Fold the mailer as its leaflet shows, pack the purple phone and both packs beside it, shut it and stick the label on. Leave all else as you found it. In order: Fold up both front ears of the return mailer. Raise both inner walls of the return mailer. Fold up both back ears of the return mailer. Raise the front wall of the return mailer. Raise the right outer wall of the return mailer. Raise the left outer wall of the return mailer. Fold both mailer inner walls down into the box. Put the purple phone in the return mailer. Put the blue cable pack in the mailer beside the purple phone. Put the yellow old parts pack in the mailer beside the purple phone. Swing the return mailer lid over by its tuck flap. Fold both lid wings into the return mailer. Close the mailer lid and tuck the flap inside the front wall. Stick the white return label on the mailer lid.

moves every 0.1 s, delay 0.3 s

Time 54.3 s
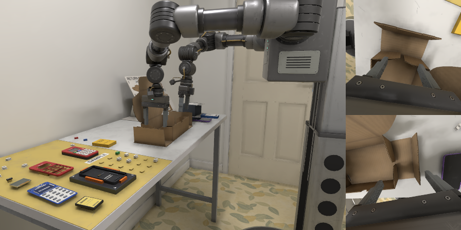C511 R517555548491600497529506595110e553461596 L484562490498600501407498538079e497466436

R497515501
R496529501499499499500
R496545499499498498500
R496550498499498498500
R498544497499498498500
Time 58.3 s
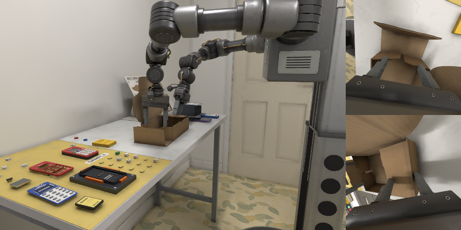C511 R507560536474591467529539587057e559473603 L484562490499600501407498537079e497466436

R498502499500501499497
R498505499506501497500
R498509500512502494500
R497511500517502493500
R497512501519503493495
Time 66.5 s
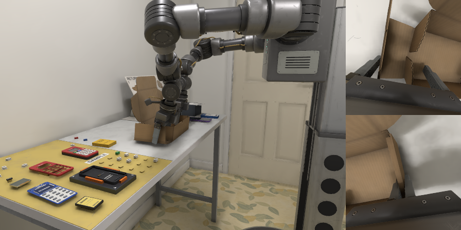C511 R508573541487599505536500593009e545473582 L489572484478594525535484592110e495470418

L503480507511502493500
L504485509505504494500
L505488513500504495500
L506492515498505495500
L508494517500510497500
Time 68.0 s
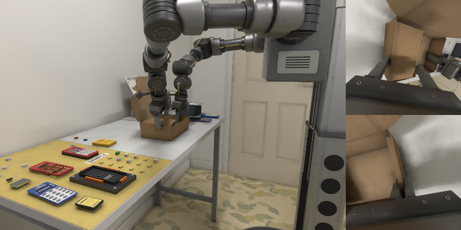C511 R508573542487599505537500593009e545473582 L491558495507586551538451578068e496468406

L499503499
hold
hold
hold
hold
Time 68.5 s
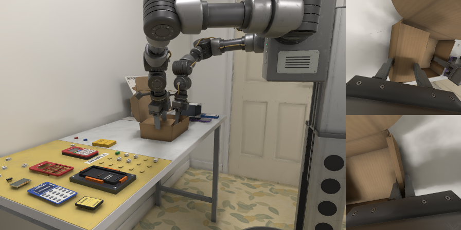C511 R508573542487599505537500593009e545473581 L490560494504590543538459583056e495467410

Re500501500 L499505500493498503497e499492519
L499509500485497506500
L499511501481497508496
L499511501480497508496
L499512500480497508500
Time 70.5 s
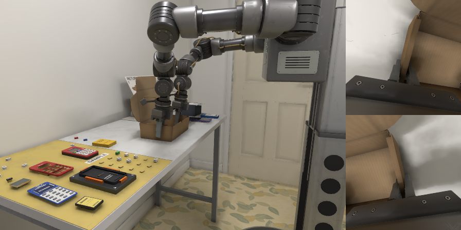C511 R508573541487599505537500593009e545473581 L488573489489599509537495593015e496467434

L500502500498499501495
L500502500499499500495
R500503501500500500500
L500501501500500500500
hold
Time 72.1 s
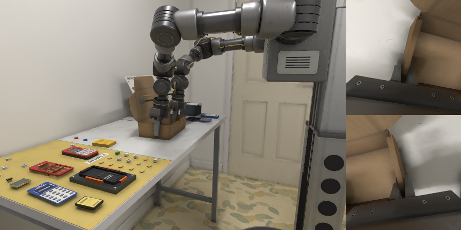C511 R504573548487599505535500594009e546472584 L485574495487599505535500594012e498468442

R501500503 L499500497
R501501504 L499501496
R501503503 L499504497
R501505502 L499504497
R501506502 L499506497
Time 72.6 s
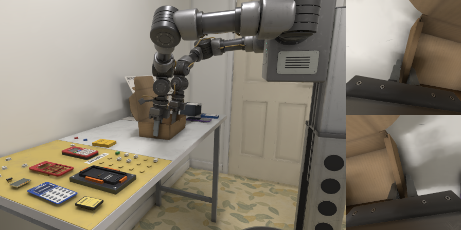C511 R504574549487599505535500594016e547473585 L485574495487599505535499594016e498468442

R500506501 L499506499
R499505500 L500505501
R499499498500500500509 L501500502500500500509
R499490498 L502491502
R499474498500500500511 L501475502500500500510
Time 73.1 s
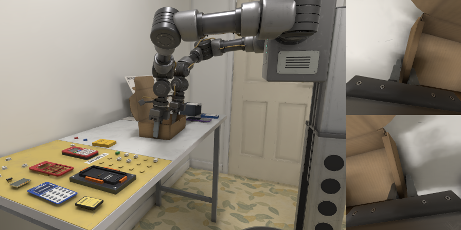C511 R504576549487599505535500594015e547474584 L484575495487599505535500594015e498469442

R500459499 L501459501
R501456500 L500455500
R501464502 L500464498
R502480504 L498480495
R501491506e504491507 L497492493
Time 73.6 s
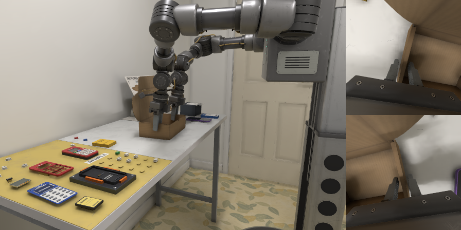C511 R504565548487599505535500594026e547468585 L485565496487599505535500594026e498464442

R502501508e503496505 L497501492
R502507507 L498506494
R502509503 L499509496
R501509501 L499509499
R500508501 L500509500
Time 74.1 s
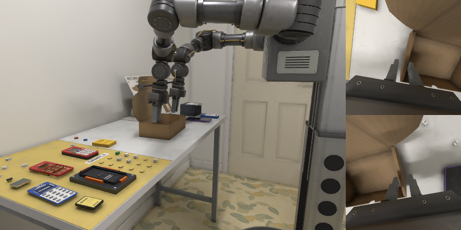C511 R505558551487599505535500594026e549461588 L484558493487599505535500594026e498457438

R500509501 L500508500
R500511501 L500510500
R500512501 L500512500
R500513501 L500512499
hold
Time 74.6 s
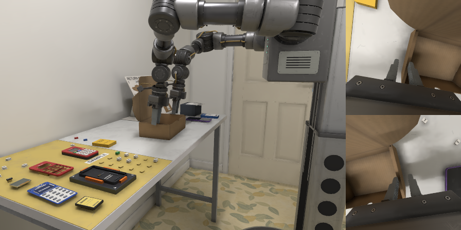C511 R505560551487599504535500594026e549463589 L484560492487599506535499594026e497459437

R500510501 L500510499
R500506501 L500505499
R500503501 L500503499
L500502500
hold
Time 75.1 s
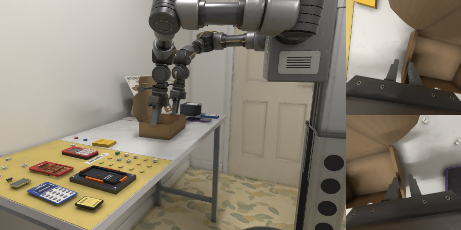C511 R505560551486599504535501594026e549463589 L484560492486599506535499594026e497459437

hold
R505494503500500500503 L500503500504501498500
R512485506500500499516 L500504500510502496500
R525480516500501498500 L500505500517503493500
R536483524499501497515 L500506500522503492500
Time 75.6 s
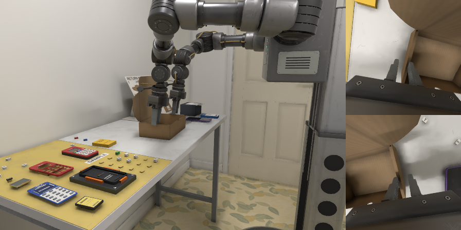C511 R505560551487599504535500594026e549463589 L484560492487599505535500594026e497459437

R544490533498501496500 L500507501525504491500
R546495537498501496516e534492540 L500507501525504491500e501525447
R546501540498501495500 L499506501521503492500e504524458
R543506539498502495517 L499505500515502494500
R538517539499502495500 L499504500508501497500
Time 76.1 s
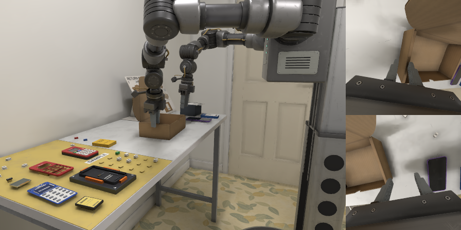C511 R520553561491600503536501593064e558457601 L484561493500593537537465586026e495466416

R532525538499502495510 L499504500
R521528532499501496500
R512524524499501497500 L499503500500500501500
R504515512
R501507504
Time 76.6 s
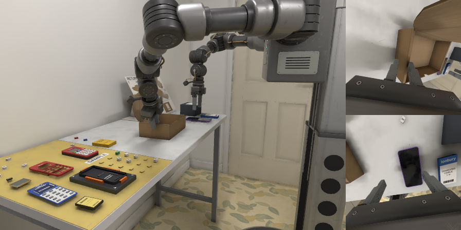C511 R539559580498600500538500592096e575460618 L484562493508584554536447577026e496473404

hold
hold
R500507500
R500515499500500500497
R501522499
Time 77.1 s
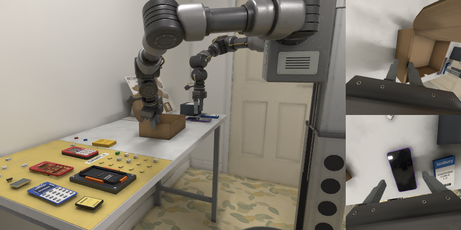C511 R541565585500600500539500592096e579464621 L484562493508583554537447576026e496473403

R500524499500500500494e496514497
R500521499e496510497
R499516499
R500510500
hold
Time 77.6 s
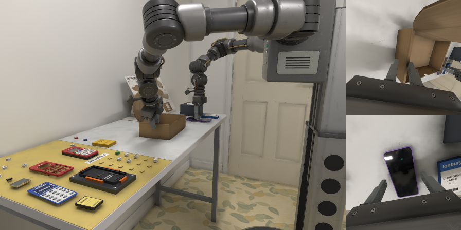C511 R542573584501600500539500592090e578469620 L484562493508584554537447576026e496473403

R499500501500500501500
R499500500500500501460
R499500500500500500460
R500500500500500500460
R500500500500500500460
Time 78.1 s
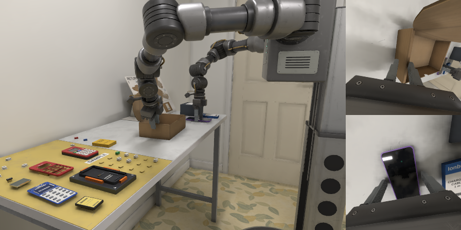C511 R542576584500600500539500592090e577471619 L484562493508584554537447576026e496473403

R500500500500500500460
R500500500500500500490
R499499500500500500490
R499491500500500500490
R499482500
R499476500
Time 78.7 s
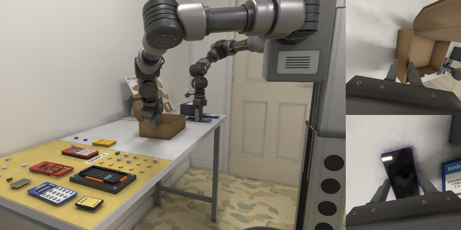C511 R542576584500600500539500592071e577471619 L484562493508584554537447576026e496473403

R500476500
R500484500
R500493500
hold
hold
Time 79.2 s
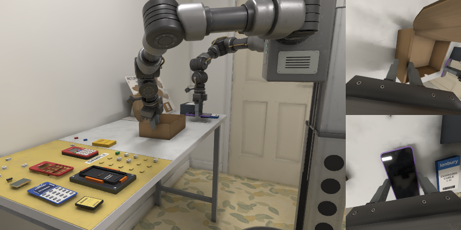C511 R542567584500600500539500592071e578466620 L484562493508584554537447576026e496473403

hold
R497489493500508500500
R494478486500517500500
R487466475500528500500
R481464466500536499500e476479481
R471471457500541499500e464483469
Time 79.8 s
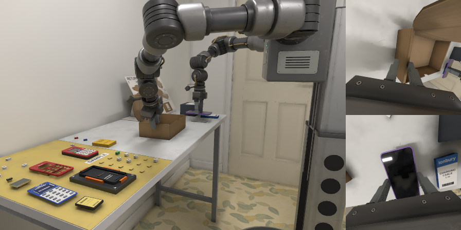C511 R541564583499600500545500589071e578465620 L484562493508584554537447576026e496473403

R463484454500542500500e459493462
R458494453500541500500e458502458
R457498453500540500500e460501455
R457500453500539500500e462497450
R456501452500537501500e465501448
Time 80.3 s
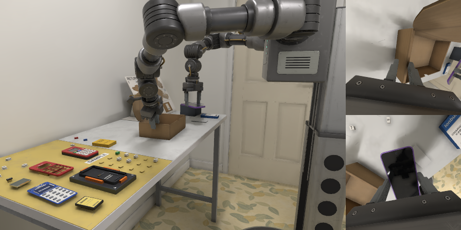C511 R529552565500600500589500546071e565458609 L484562493508583554537447576026e496473403

R455501453500533501500e469506447
R456504454500528500500e472510446
R459512457499523500500
R465521463500518501500
R476534476500511501500
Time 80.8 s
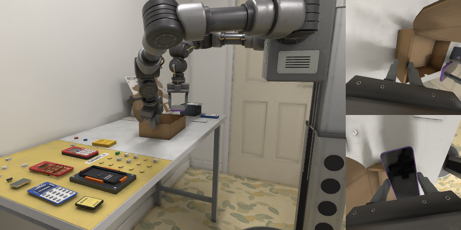C511 R507552542500600500599500487071e547459585 L484562493508583554537447576026e496473403

R488542488500506501500
R496543498
R499538501
R500528502
R500521501500499500510
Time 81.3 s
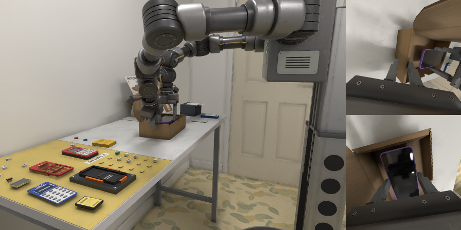C511 R495564528500600500594500465071e539470563 L484562493508583555537447576026e496473403

R500511501
hold
hold
R499500501501500501500
R496497502503500507500
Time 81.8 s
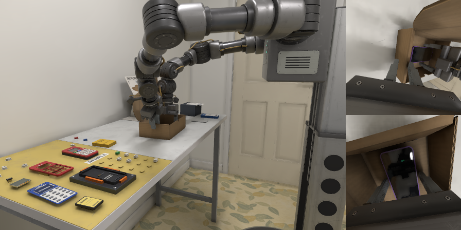C511 R495577528500600500594500465081e539479560 L484562493508583554537447576026e496473403

R492493503505500513493
R491491503506500516500e502490514
R491494503505500514473e501491508
R493498502503500510500
R494500502502500506476
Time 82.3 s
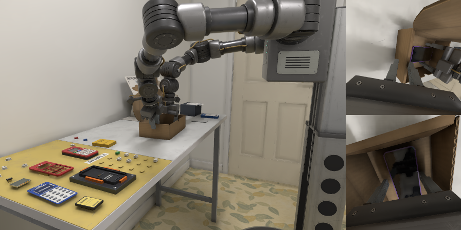C511 R493575529488599504593512465075e539478563 L484562493508583555537447576026e496473403

R496502502501500503500
R497503502
R496503502
R495503502
hold
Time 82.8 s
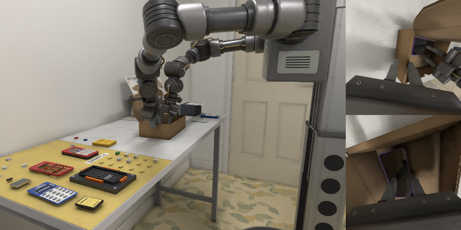C511 R491574530476597509590526466036e540476565 L484562493508583554537447576026e496473403

hold
R498503501
hold
hold
R503491499499500496500 L500490496498500500500
R509477498497500492500 L501477488496499500510
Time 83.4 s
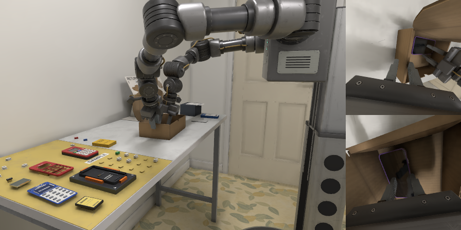C511 R490574530476597509590526466036e540476565 L484562493508583554537447576026e496473403

R517459498495497487500 L497467471492499502500
R526450503495493484506 L495468451486498504519
R534454517496484485500 L491473438482498505500
R540467531498475489510 L489479436481498505506e508461482
R543483545499469494500e522476550 L488485445483499504500
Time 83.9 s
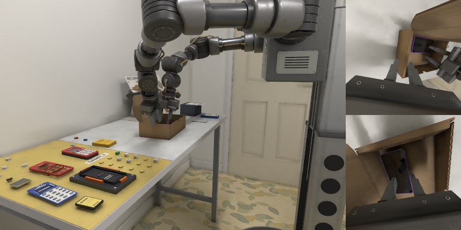C511 R492567530485599505593516466036e540471567 L483555488507586550536451579030e497467400

R543493550500468497506e527481553 L491488459487499503500
R544498552500470499500e532486555 L495493476492499501500
R544499551500473499505e534491551
R544499551500475499500e538492550
R543500550500476499506e541493547
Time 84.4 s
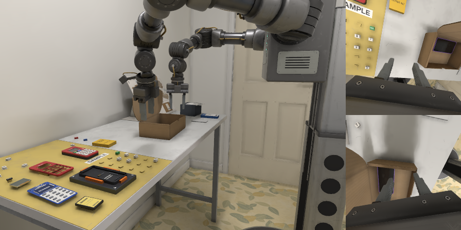C511 R510552545499600500600501505053e548457586 L478545461499597526537476590050e500450392

R543501551500475500500e544495544
R543500551500475500505
R544500551500476500500
R544500551500476499506
R542502550500476499500
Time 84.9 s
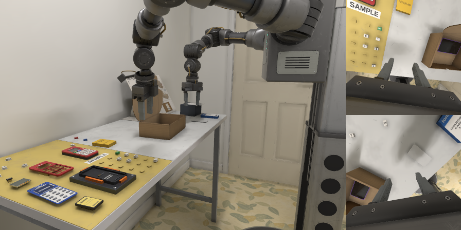C511 R531552570500600500588500547064e567454610 L478545459498597523536479591050e500449391

R540506550500475500506
R537516550501474500500
R531525547501475500503
R523529538501478500500e532524511
R513526527500483500500e523524508
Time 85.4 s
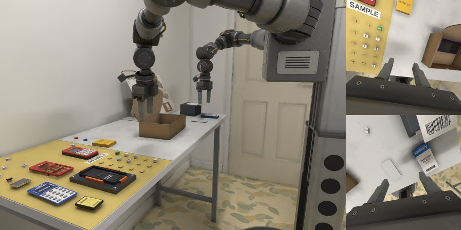C511 R552553594500600499562501578081e594454628 L478544459498597523536479591050e500449391

R506517514e511518503
R502507505500497500500
R500501500
hold
hold
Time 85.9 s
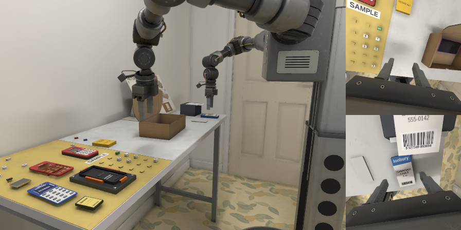C511 R562564611500600499534500594084e609464634 L478544459498597523536479591050e500449391

hold
hold
L501499500
hold
hold
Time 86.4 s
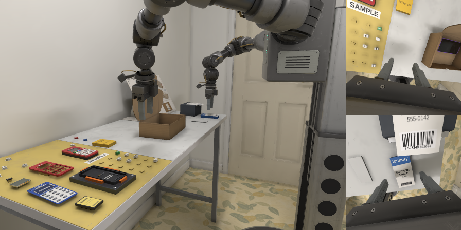C511 R562564611500600500534500594084e610464634 L478544459498597523536479591050e500449392

hold
R500507500
R500515500500499500497
R500522500
R500523500
R501521499
